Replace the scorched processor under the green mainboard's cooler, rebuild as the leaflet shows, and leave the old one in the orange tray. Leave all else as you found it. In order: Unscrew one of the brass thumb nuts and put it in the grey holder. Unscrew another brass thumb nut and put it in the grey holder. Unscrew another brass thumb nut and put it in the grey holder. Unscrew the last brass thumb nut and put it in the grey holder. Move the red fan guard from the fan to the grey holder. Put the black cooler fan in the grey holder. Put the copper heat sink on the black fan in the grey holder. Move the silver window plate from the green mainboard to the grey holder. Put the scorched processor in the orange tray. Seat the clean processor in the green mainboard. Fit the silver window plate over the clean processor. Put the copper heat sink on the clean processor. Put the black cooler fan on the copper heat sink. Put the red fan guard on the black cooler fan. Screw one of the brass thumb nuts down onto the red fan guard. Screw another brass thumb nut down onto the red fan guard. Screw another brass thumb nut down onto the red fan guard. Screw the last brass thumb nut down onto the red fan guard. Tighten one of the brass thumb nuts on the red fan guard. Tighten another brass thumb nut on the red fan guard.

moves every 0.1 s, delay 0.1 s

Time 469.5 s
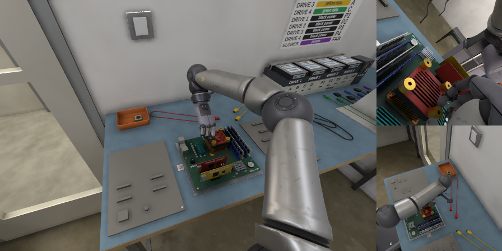C542 R519602354500600500535500406011t514523591i515556592m506537562r492534555e552550317 E470542

R501498498500433500500e485462484
R502498498500433500500
R503498499500433500500
R502499499500432500500
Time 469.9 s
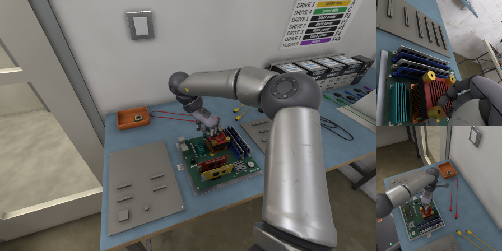C542 R520602354500600500593500462011t514523591i515556592m506537562r492534555e547538312 E470542

R501499500500432500500
R500499500500432499500
R500499500500433499500
R500499500500433500500
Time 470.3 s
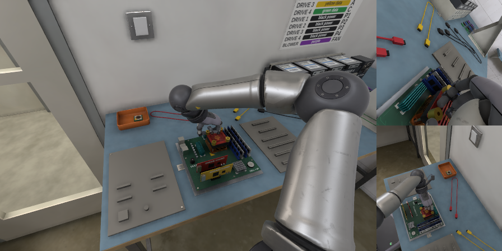C542 R521602355500600500590500544011t514523591i515556592m506537562r492534555e558535306 E470542

R499499500500432500500e564540481
R498499500500432500500e567570484
R497500501500432500500e558591486
R499500502500434500500
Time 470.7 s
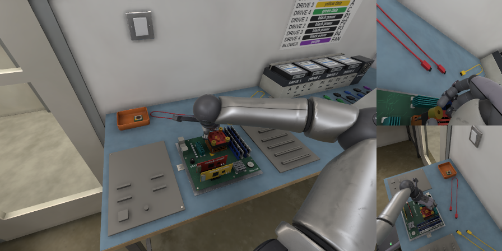C542 R520602355500600499527501596011t514523591i515556592m506537562r492534555e580547300 E470542

R501500501501441500500
R500499500501449500500
R499499500501461500500
R499499501501473500500
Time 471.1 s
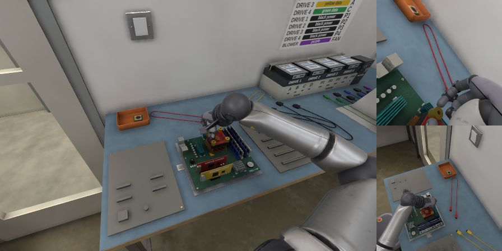C542 R520602355500600500458500591011t514523591i515556592m506537562r492534555e591573294 E470542

R499499500501485500500
hold
hold
R500500500
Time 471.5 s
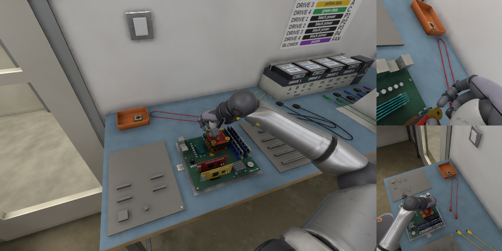C542 R520602356500600501442499581011t514523591i515556592m506537562r492534555e592576293 E470542

hold
Rt500504500i500495500
Rt500505500
R499501499499500499500i500495500
Rt500498500i501495500
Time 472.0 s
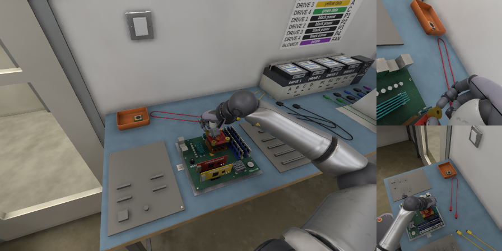C542 R520602356500600501442499581006t514526591i515552592m506537562r492534555e592576293 E470542

R499501500499501500500i500498499
R499500500500501500500t501502498i501497498r500500499
R500500499500502500500t501506497i501494496m500500497r500500497
R500499499500509500500t500504498i500497498
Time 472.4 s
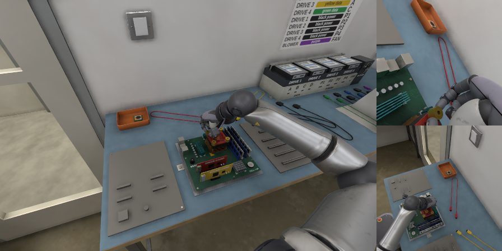C542 R520602356500600500442500582006t514525591i515550591m506537562r492534555e592575293 E470542

R500499499500518500500t500503499i500496499
R500499499500531500500i501496499m500500497r500500498
R499499498500542499500t501504499i501495499r500500498
R500499498500553499500m500500497r500500498e483463517
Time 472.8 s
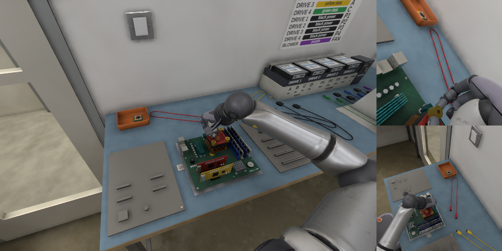C542 R521602356500600499459501591004t514526590i515549591m506537559r492534552e592574294 E470542

R499500498501561500500t501505498i501494497m500500497r500500498
R498500498501565500500t501506498r500500498
R499499498501567500500t501507497i501493496m500500498r500500498
R499499498501568499500t502508496i501492496m500501498r500501498
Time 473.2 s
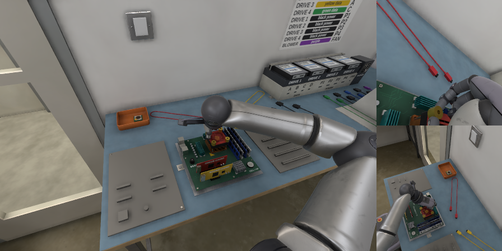C542 R521602355500600499528501596004t514526590i516548591m506537555r492534550e583558301 E470542

R498499498501568499500t502509496e443462522
R498500498500568499500t503510496i502491496e440461515
R498500498500568499500r500501499e437460507
R498499499500569500500e438466503
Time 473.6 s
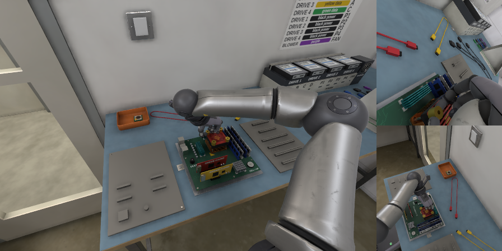C542 R521602355500600499590500544004t514526590i516548591m506538553r492535548e564544309 E470542

R498499500501569500500e446480504
R498499501501569500500
R498499501501568500500
R498500502501568500500
